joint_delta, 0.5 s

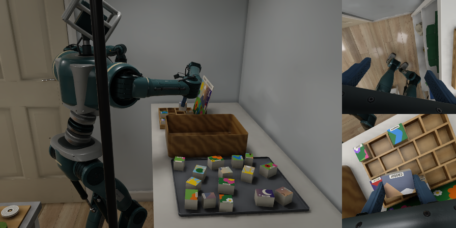R joints 81 19 -76 63 -88 95 -85, 550 -89 123, -16 20 -97, 79 61 0, 55. L joints 101 65 -91 121 -81 95 -99, 379 263 191, 0 0 -100, 42 -91 0, 110. Torso joints 403. Base. Camera -568 -1120 630, 66 67 -35, 71 -70 1

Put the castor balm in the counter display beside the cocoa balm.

R500398480342486499329498 L500501500500500500499500 B500500500
